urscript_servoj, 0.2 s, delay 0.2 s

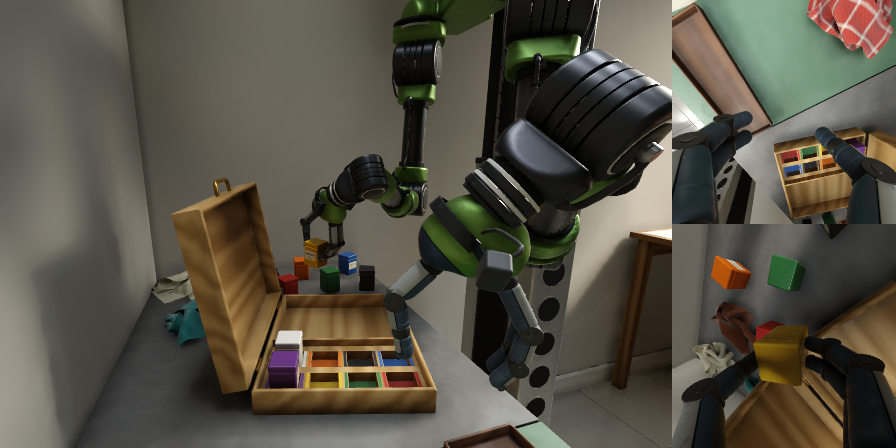R joints -49 -1 112 -67 -110 -105, 412 -65 153, 23 -31 -92, -56 74 -38, 42, tips 0 -30 145, 12 29 147, -12 30 147. L joints 53 8 117 49 -109 121, 396 490 203, 8 -5 -100, 86 -49 9, 69, tips 0 43 145, 12 -42 146, -12 -43 146. Torso joints 676. Base. Camera 579 753 399, -25 -94 -22, -97 26 0
servoj([-0.8531, -0.0099, 1.9553, -1.1740, -1.9184, -1.8289]) # right
rq_move(169) # right
set_thumb([0.000, -0.030, 0.145]) # right
set_index([0.012, 0.029, 0.147]) # right
set_middle([-0.012, 0.030, 0.147]) # right
servoj([0.9256, 0.1426, 2.0455, 0.8466, -1.9109, 2.1093]) # left
rq_move(116) # left
set_thumb([0.000, 0.043, 0.145]) # left
set_index([0.012, -0.042, 0.146]) # left
set_middle([-0.012, -0.043, 0.146]) # left
set_torso([0.676])
set_base([0.000, 0.000, 0.0000])

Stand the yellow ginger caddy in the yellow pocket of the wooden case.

servoj([-1.0579, 0.1213, 1.8022, -1.1520, -1.8958, -1.8136]) # right
rq_move(199) # right
set_thumb([0.000, -0.020, 0.143]) # right
set_index([0.012, 0.021, 0.145]) # right
set_middle([-0.012, 0.021, 0.145]) # right
rq_move(115) # left
set_thumb([0.000, 0.044, 0.145]) # left
set_base([0.000, 0.000, -0.0002])
